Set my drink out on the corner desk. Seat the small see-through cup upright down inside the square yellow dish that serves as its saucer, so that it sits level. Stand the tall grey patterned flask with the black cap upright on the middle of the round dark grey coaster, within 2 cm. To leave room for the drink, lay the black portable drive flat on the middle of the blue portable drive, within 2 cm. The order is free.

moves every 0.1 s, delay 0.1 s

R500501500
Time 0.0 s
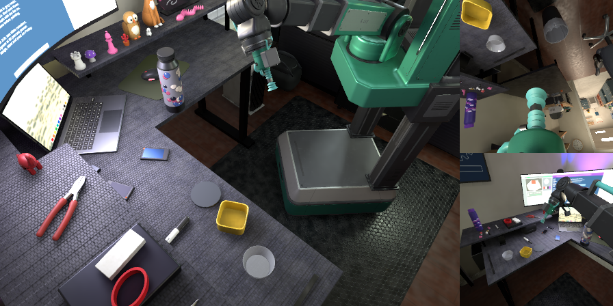C551 R523620395535579449584498555040e525591434

R500504497498500503500
R500508492496499508500
R500516485495498513500
R500525478494497516500
R499532472495495517500
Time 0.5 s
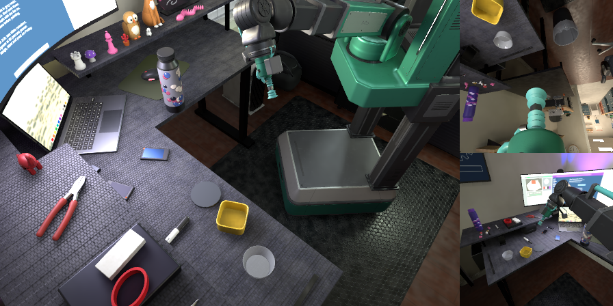C551 R523624391525580445582513556040e529593432

R499535470495495518500
R499537469495495518500
R500538470496495518500
R499538470497495518500
R499538471497495518500
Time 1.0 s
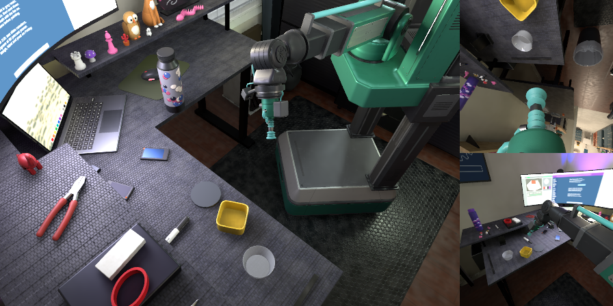C551 R523643374504580440567542561040e538609421

R500538471496495517500
R500538471497495517500
R499539471498495517500
R499539471498496517500
R500538471501495514500
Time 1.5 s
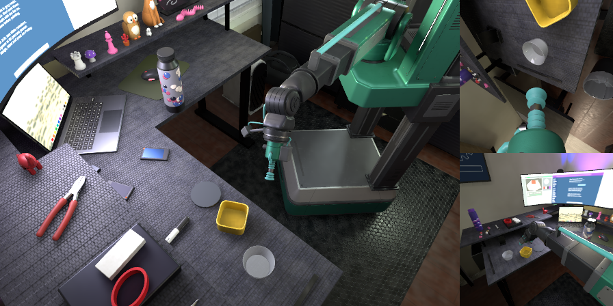C551 R522664358484575436543564564040e545628410

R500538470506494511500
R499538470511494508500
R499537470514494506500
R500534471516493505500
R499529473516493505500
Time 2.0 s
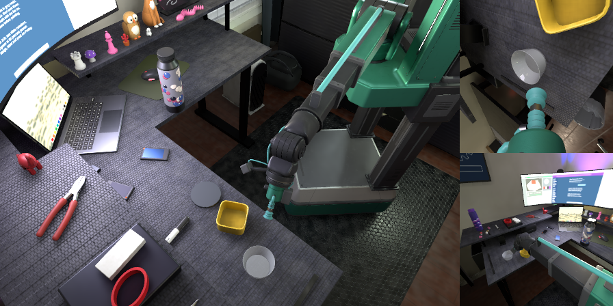C551 R522684342478582447524558578040e547643391

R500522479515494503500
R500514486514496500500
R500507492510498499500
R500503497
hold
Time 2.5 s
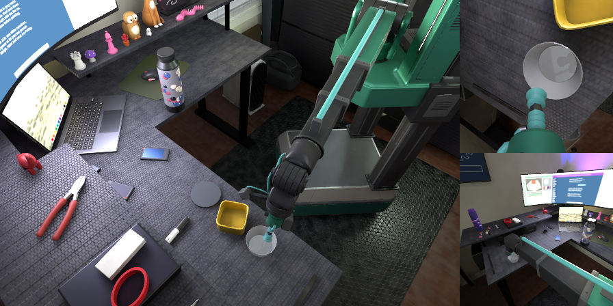C551 R522692333479591465516538591040e545647372

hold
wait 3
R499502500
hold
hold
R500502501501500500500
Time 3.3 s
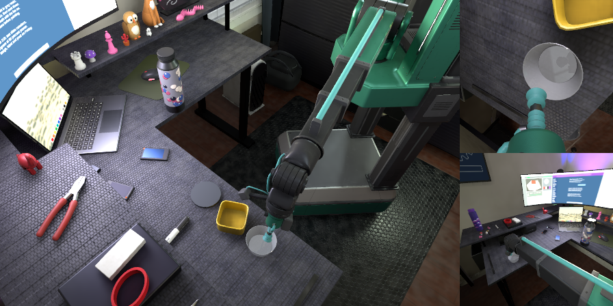C551 R521693333479591465516538591040e545648371

R496508504507500496500
R492516507513500492460
R492524507515501490500
R496528505516501490500
R498528503516501490500
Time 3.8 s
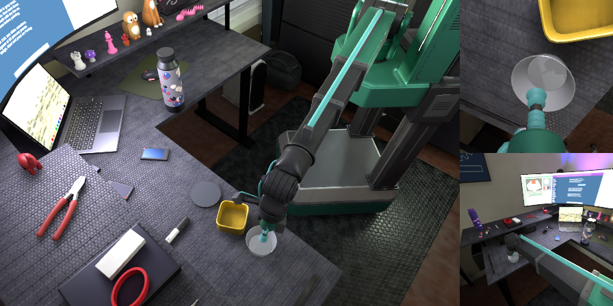C551 R519698336488597480519523596040e538650367

R499526501515501491500
R499520500510500494500
R500515500
hold
R500505501
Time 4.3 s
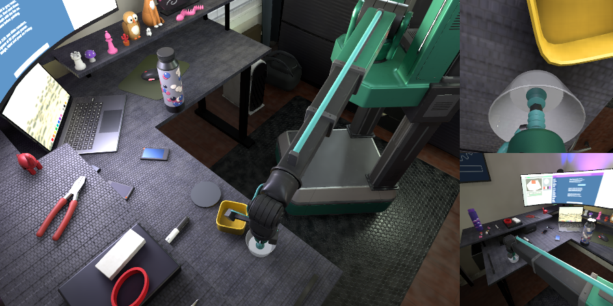C551 R518710336500600500521500598000e532659357

hold
hold
R500499500
R500490500500499500500
R500474501500497500500
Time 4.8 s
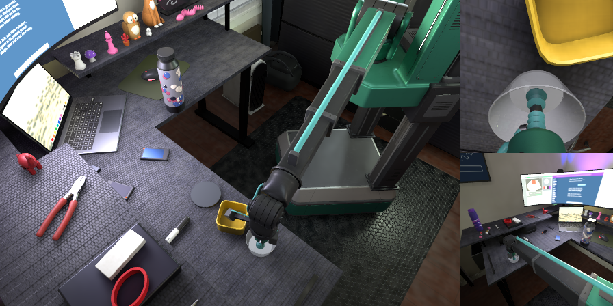C551 R518709336500600500521500598000e532659357

R499461502500496500500
R497454503500496500500
R494452505500496500500
R487457513
R479469521
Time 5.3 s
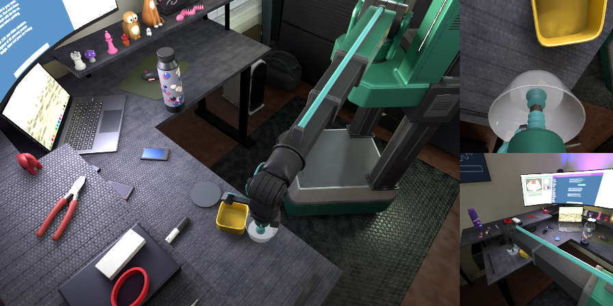C551 R517686338500600500514500599000e531641359

R474494526500501500500
R473521527
R474533525
R478533521
R485525515
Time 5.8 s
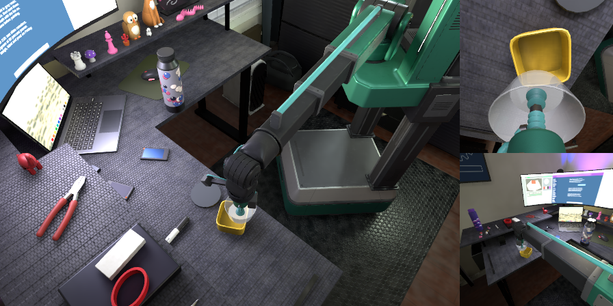C551 R503690352501600500515500599000e520641370

R490516510
R495508505
hold
hold
hold
R499507500
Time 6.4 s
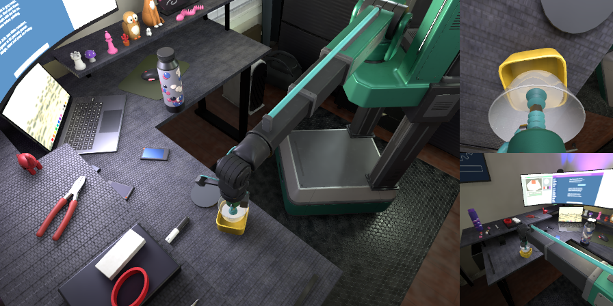C551 R500696356500600500515500599000e516647374

R499515499
R499520499
R499521500
R499518500
R500513500
